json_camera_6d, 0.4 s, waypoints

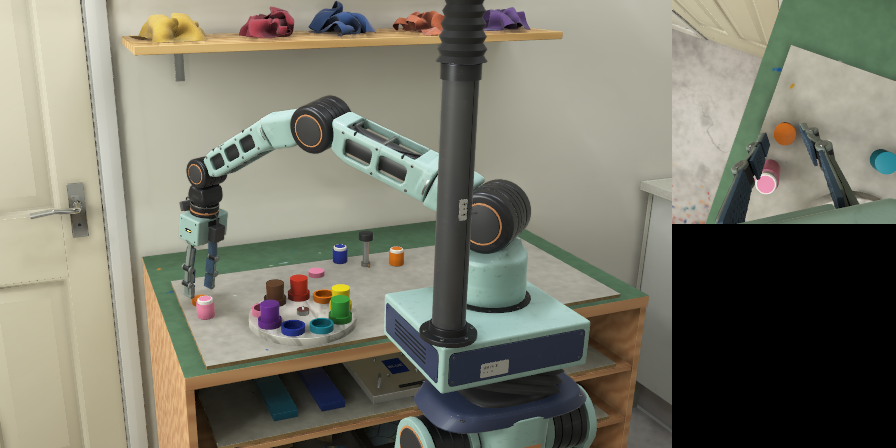R -316 139 1758, -13 90 41, 57 -27 78, 54. Base. Camera 1607, 0 -95 -32
{"arm": {"position": [-0.316, 0.139, 1.758], "rotation": [-0.810, -0.334, 0.482, 0.571, -0.268, 0.776], "gripper": 0.054}, "base": [0.000, 0.000, 0.000]}

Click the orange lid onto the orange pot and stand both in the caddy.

{"arm": {"position": [-0.315, 0.158, 1.765], "rotation": [-0.810, -0.335, 0.481, 0.571, -0.267, 0.776], "gripper": 0.026}, "base": [0.000, 0.000, 0.000]}
